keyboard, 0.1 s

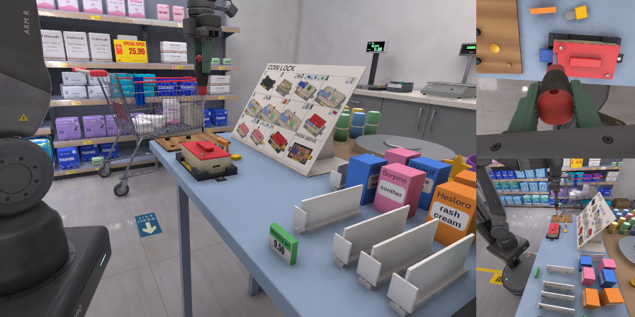R -93 17 758, 0 100 0, 61 0 -79, 31. Base. Camera 266, 1 33 94, 100 -3 0

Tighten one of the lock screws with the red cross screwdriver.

> f3 q2 x31
